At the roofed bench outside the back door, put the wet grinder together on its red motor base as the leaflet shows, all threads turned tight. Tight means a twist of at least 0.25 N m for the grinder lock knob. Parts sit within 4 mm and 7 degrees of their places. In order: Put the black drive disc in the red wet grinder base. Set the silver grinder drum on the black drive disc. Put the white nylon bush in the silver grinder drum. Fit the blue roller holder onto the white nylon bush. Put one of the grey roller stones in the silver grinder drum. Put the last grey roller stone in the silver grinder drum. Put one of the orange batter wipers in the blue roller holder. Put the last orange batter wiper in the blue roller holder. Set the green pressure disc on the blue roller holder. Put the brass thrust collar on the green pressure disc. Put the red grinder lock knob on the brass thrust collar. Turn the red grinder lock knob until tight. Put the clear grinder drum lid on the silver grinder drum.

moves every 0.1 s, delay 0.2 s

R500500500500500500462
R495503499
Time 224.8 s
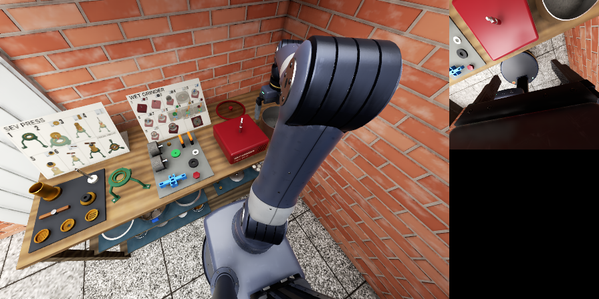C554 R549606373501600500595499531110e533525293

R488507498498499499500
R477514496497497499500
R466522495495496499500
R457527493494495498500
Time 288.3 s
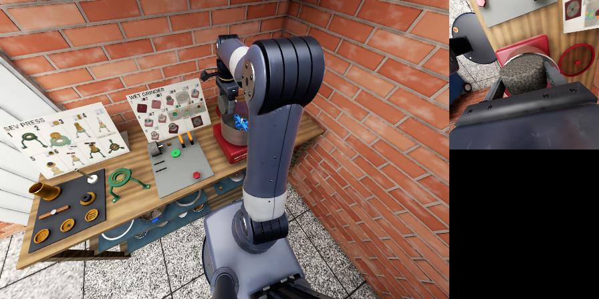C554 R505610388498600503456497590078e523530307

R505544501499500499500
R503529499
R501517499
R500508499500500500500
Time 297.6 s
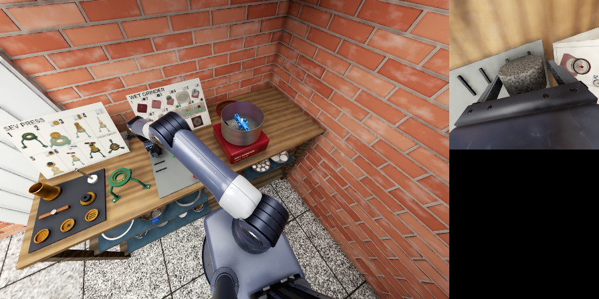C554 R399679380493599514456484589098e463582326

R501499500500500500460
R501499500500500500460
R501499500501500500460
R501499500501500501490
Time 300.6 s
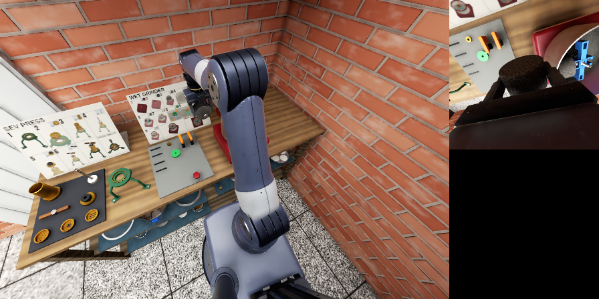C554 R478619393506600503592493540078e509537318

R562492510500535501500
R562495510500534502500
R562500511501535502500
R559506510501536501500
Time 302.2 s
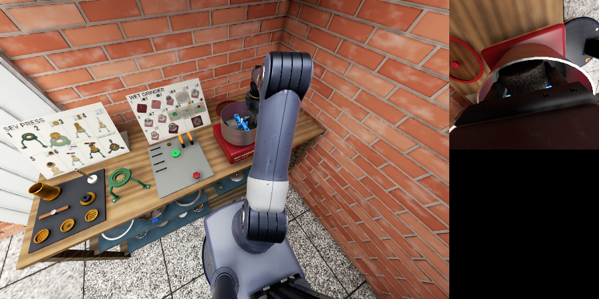C555 R539639405499600500544500410078e534543329

hold
hold
R499497498
hold
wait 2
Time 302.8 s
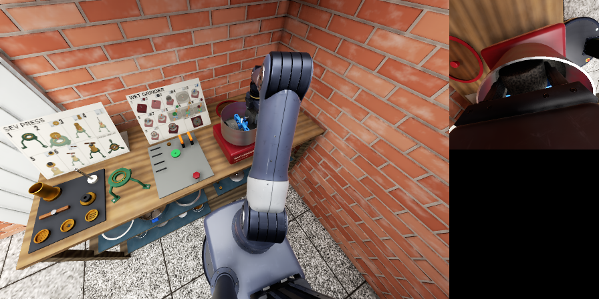C555 R538639404499600500544500410078e534543329

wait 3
R500498498500501500500
R500501498
R499502498
R499503498500500499500
R500503498
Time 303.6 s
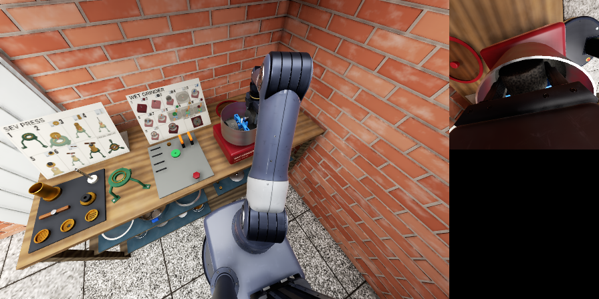C555 R538640404499600500544500410078e534543330

R500503498
R500502499
R500502499501499500500
R500503499
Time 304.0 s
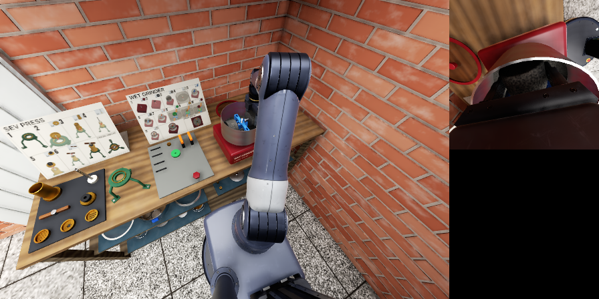C555 R538642404500600500544500410078e533543330

R500503499500499500500
R500503499
R499502500
R499502499
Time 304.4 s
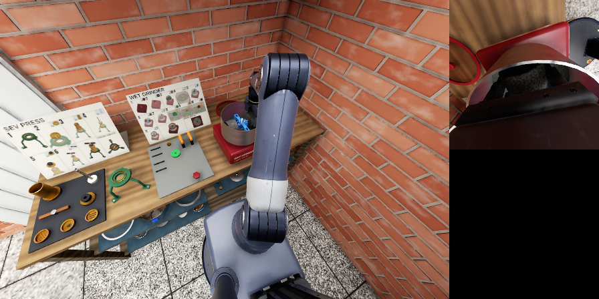C555 R538645404500600500545500411078e533544331

R500502499
hold
hold
R500497499500500500500
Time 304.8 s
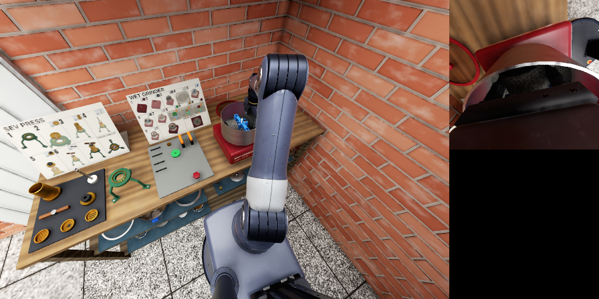C554 R538647404501600500545500411078e533545332

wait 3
R500500499500500500514
hold
hold
R501499499
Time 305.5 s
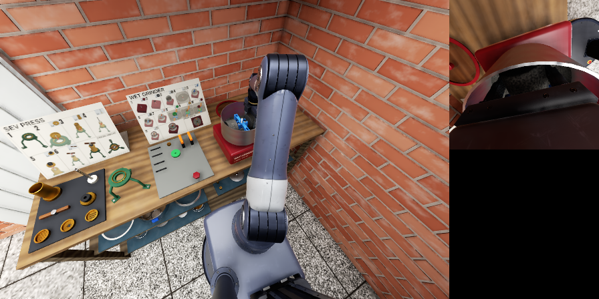C555 R538647404501600500545500411078e533545332

R501497499
R500489499
R500480499500499501500
R499469499
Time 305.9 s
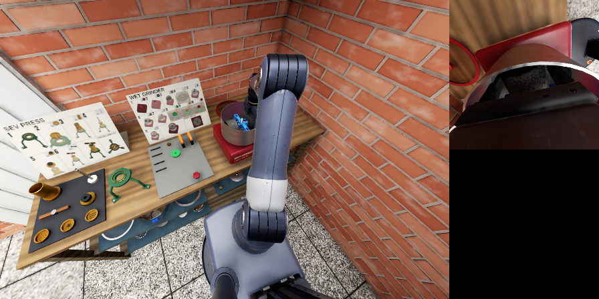C554 R538647404501600500545500411092e533545332

R494461498500497500500
R479459497500492500500
R463464496500486500500
R449474495500480500500
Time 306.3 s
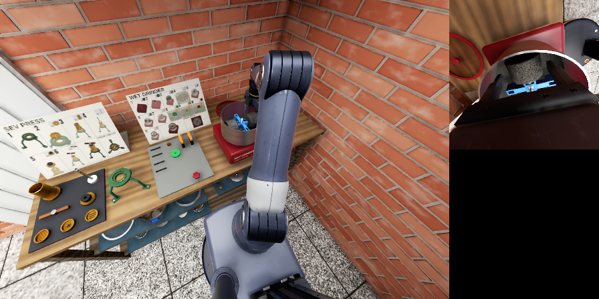C554 R537634404500600500547500412092e533541327

R439484493500477500460
R433493492500475500460
R432499493500475500460
R432503493499475501460
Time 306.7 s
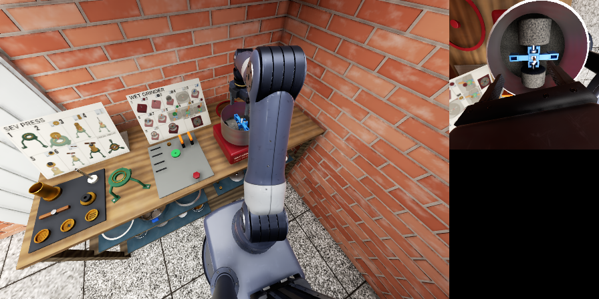C554 R516622402500600501569500428088e524538322

R434505493499475501464
R433509492500473501500
R435515492500472501500
R440526493500471501500
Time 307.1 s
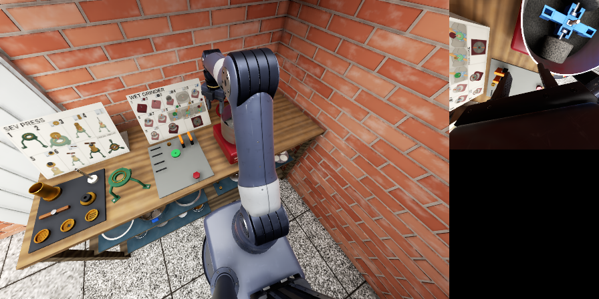C554 R487623399500600500591500459052e513540323

R447538494500470501500
R459548495500470501500
R470554496500471501500
R483551498501477501500
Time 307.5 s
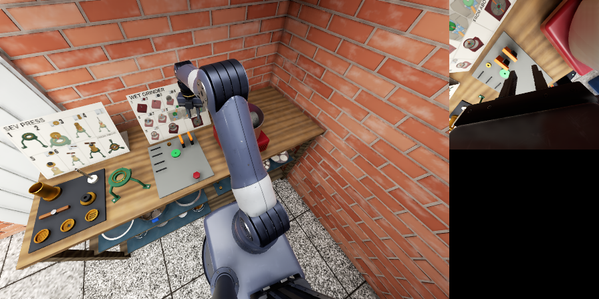C554 R460634396500600499600500501034e499547327

R492544498501483501500
R498530499500489501500
R500517499500494500500
R501510500500497500500
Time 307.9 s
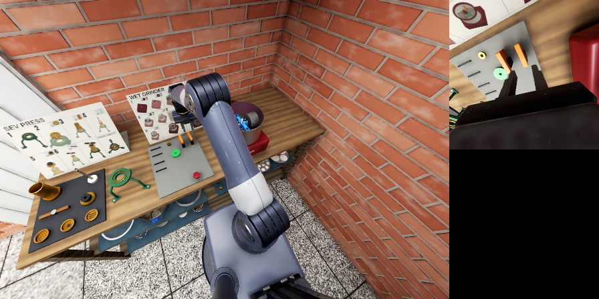C554 R451654395500600500594500534034e491557333

R501505499500498500500
hold
hold
hold
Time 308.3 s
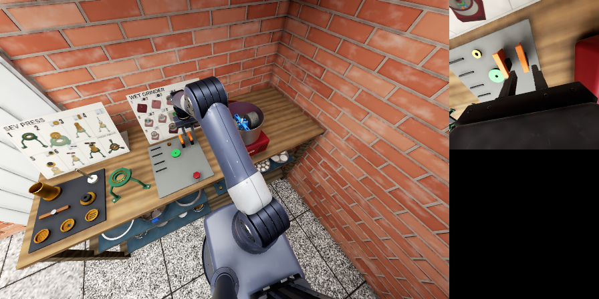C554 R450662395500600499590500543034e490560335

R501499500
hold
R501505501501500501500
R501515504
R501520505501499500500
R500518503
